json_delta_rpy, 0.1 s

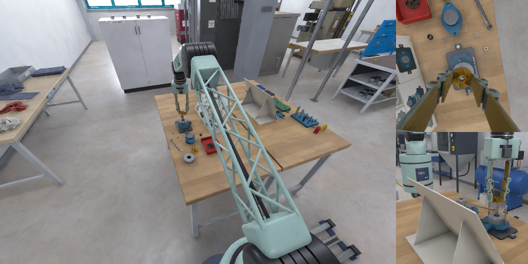R 1076 -51 168, -2 -1 -100, 36 93 -1, 49. Camera 59 182 858, 70 -25 -66, -34 -94 0

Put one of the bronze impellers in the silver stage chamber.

{"arm": {"position": {"x": 0.9, "y": 0.3, "z": -5.2}, "grip": 0.23}}
